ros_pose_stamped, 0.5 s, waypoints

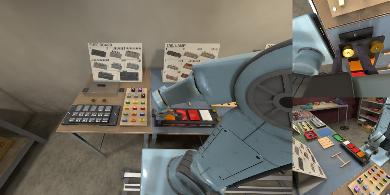R 287 120 71, 0 0 -100, 100 -1 0, 35. Base. Camera 18 186 576, 66 1 -76, 2 -100 0
pose: {position: {x: 0.2868, y: 0.1195, z: 0.0712}, orientation: {x: 0.712, y: 0.702, z: -0.003, w: 0.000}}
gripper: {position: 0.0350}
base: {forward: 0.0000, left: 0.0000, turn_left: 0.000}

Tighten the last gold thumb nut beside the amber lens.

pose: {position: {x: 0.2924, y: 0.1110, z: 0.0711}, orientation: {x: 0.453, y: 0.892, z: -0.001, w: -0.002}}
gripper: {position: 0.0140}
base: {forward: 0.0000, left: -0.0002, turn_left: 0.000}
